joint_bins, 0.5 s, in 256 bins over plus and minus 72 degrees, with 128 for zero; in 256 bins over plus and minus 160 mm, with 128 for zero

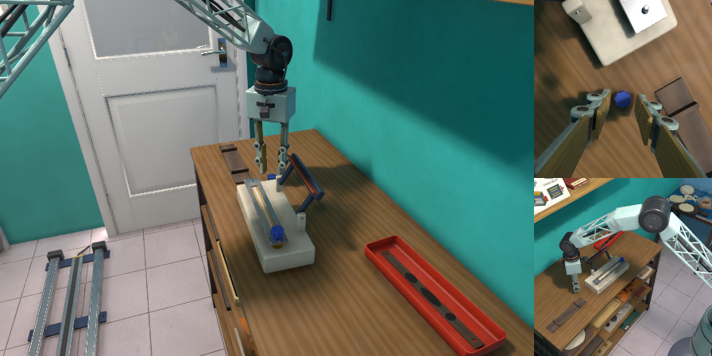R joints -23 45 82 0 53 -27, 847 355 55, 0 0 -100, -77 64 0, 42. Torso joints 25. Camera 540 -580 613, 25 82 -52, 95 -31 -2

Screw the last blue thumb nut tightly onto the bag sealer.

128 130 129 128 125 128 61 128
